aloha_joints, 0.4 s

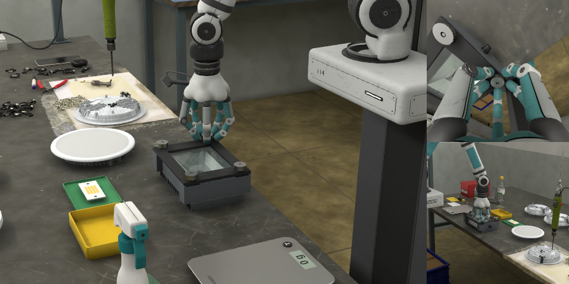R joints 27 23 133 0 24 163, 390 -171 89, 0 0 -100, -98 17 0, 34, tips 0 -25 146, 24 -8 146, 15 20 147, -14 20 147, -24 -8 146. Torso joints 677. Camera 1080 1187 716, -42 -82 -39, -89 46 0
[0.477, 0.398, 2.327, -0.005, 0.419, 2.844, 0.21, 0.000, -0.025, 0.146, 0.024, -0.008, 0.146, 0.015, 0.020, 0.147, -0.014, 0.020, 0.147, -0.024, -0.008, 0.146, 0.677]

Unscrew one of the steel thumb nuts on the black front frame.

[0.478, 0.395, 2.329, -0.008, 0.420, 2.750, 0.13, 0.000, -0.018, 0.146, 0.018, -0.006, 0.146, 0.010, 0.013, 0.147, -0.010, 0.014, 0.147, -0.018, -0.005, 0.146, 0.677]
